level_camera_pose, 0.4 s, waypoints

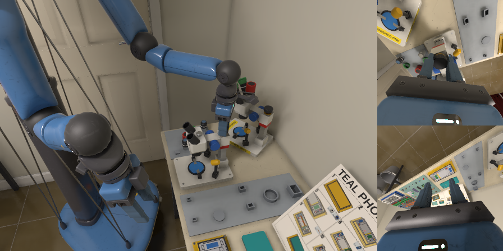R -105 502 310, 32 95 -5, 14 0 99, 44. L 118 597 678, 2 100 -1, -32 0 -95, 33. Base. Camera 801, -1 65 76, 100 1 0
R474625328532595495514500599044 L529649419502600499468500405033 B500500500

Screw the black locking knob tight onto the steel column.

L529649420502600499470500405048
